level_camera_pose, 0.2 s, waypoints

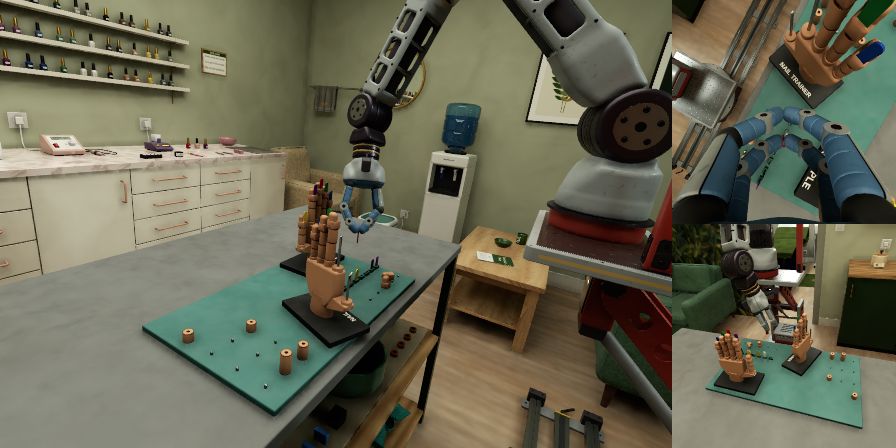R 73 234 749, -1 94 -34, -100 0 4, 0, tips 18 -7 146, 18 6 146, -18 7 147, -18 -8 146. Camera 412, 3 30 95, 100 -9 0
R518559437499594466400500504000t500500500i500500500m500500500r500500500

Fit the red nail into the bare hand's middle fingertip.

R516554432505594466401500487000t500503499i500495498m500495498r500505498
